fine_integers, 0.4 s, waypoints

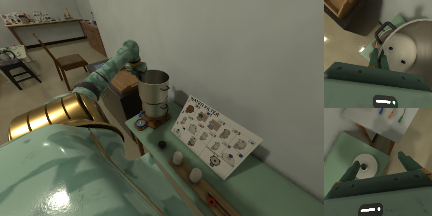R 336 -511 248, 42 -43 -80, -71 -70 1, 110. L 389 668 343, 22 22 -95, 60 -80 -4, 5. Base. Head 52 44. Camera 94 65 730, 44 56 -70, 79 -62 0
33615,-51088,24829,25533,-10593,8479,11000,38949,66796,34275,-28205,-9395,-4253,479,0,0,0,9050,7764

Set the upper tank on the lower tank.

33596,-51136,24813,25537,-10600,8484,11000,39023,66949,34123,-28171,-9616,-4300,0,0,6,0,9043,7767
